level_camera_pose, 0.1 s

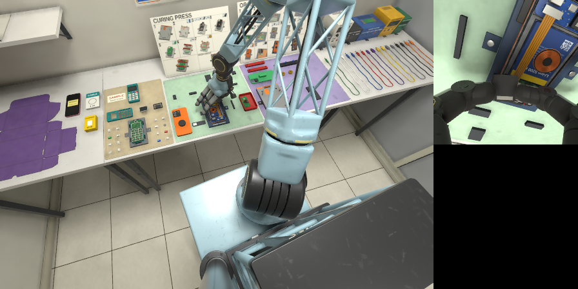R 8 784 677, -10 99 13, -82 -1 -57, 22, tips 0 -24 158, 30 111 167, 0 21 160, -30 110 168. Base. Camera 831, 0 89 46, 100 0 0
R502696419490599513418499443022t500500500i500500500m500500500r500500500 B500500500

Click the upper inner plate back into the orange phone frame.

R498698422494599516406500465007t500501500m500497498
